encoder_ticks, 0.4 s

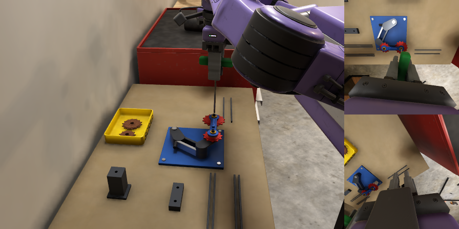R joints 170 94 38 131 -11 -150 143, 333 -350 186, 0 0 -100, -61 -79 0, 17. L joints 112 -1 94 89 -30 -114 -72, 354 -124 193, 0 0 -100, -36 -93 1, 21. Torso joints 692. Base. Camera 479 593 506, -2 -86 -51, -100 4 -3
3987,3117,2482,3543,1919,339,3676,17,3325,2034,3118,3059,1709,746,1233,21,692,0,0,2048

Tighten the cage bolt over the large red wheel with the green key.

3988,3115,2483,3542,1921,339,3676,17,3504,2030,2965,3064,1802,928,1809,0,691,0,0,2048
